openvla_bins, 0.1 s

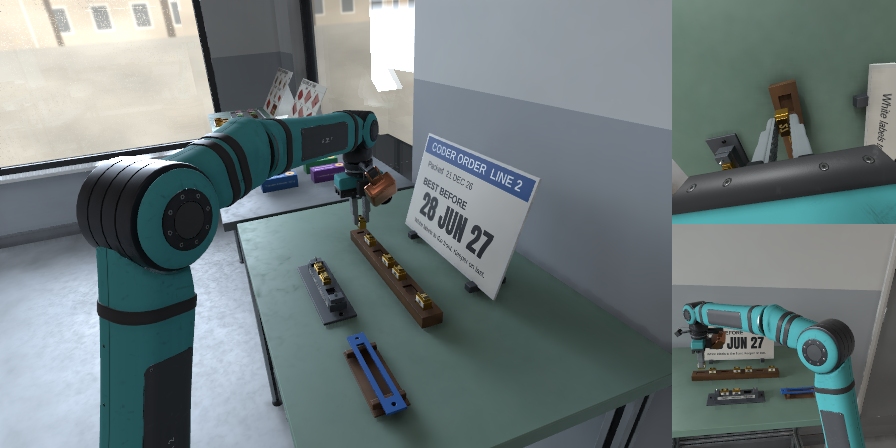R 62 -15 1002, 7 89 45, 95 -21 25, 17. Camera 524, -7 -89 -45

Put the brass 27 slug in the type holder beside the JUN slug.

122 137 111 128 128 128 1
